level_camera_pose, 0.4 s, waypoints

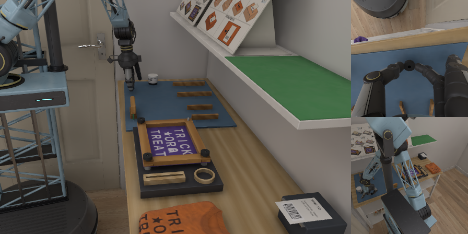R -201 573 1490, 10 99 0, 1 0 100, 25, tips 0 -25 176, 30 103 173, 0 23 178, -30 106 171. Base. Camera 621, 2 45 89, 100 -4 0
R450643622510599500501500600025t500500500i500500500m500500500r500500500 B500500500

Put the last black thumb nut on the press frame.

R464639601509600501480500598010t500507498i500505497m500490497r500495502
